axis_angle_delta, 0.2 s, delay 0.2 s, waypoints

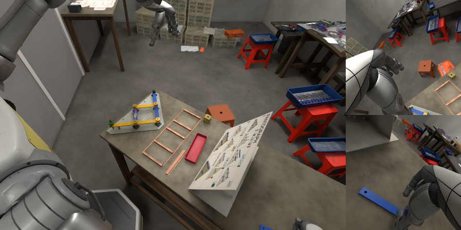R 516 -744 68, 0 1 -100, 95 30 0, 17, tips 16 27 122, 17 74 124, 7 47 80, -11 43 71. L 644 -11 516, 0 0 -100, -100 0 0, 104, tips 9 10 133, 25 -112 135, 6 -113 135, -11 -113 131. Base. Camera 158 -453 822, 52 41 -75, 65 -76 3

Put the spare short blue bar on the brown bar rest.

right position: -0.1 0.0 -1.0; rotation: -0.97 -0.22 -0.13 0.3; gripper: 1.6; thumb: 0.0 0.0 0.0; index: 0.0 0.0 0.0; middle: 0.0 0.0 0.0; ring: 0.0 0.0 -0.1
left position: -0.1 0.0 0.0; rotation: -0.77 -0.63 0.06 0.1
base: 0.0 0.0 0.0
